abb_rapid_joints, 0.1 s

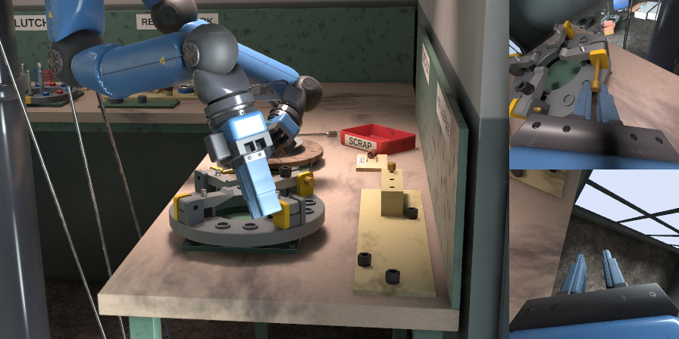R joints 50 -8 111 0 -78 114, 336 -520 159, 27 -33 -91, 22 -90 39, 30. L joints -16 19 46 50 -98 26, 359 -41 76, -59 -62 -51, -47 78 -41, 14. Torso joints 845. Base. Camera 227 -1557 511, 9 96 -28, 99 -10 -2
T_ROB_R: MoveAbsJ [50.0,-8.0,111.2,0.0,-78.1,114.3], vmax, fine, tool0;
T_ROB_R: g_MoveTo 30.1;
T_ROB_L: MoveAbsJ [-16.2,19.5,45.5,50.2,-98.1,26.0], vmax, fine, tool0;
T_ROB_L: g_MoveTo 14.1;
Set_torso [845.0];
Set_base [0.0,0.0,0.0];

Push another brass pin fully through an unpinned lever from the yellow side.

T_ROB_R: MoveAbsJ [50.5,-8.1,111.2,0.3,-78.1,113.8], vmax, fine, tool0;
T_ROB_L: MoveAbsJ [-17.3,17.6,48.4,50.9,-98.1,27.5], vmax, fine, tool0;
T_ROB_L: g_MoveTo 0.0;
Set_base [0.1,0.1,0.0];
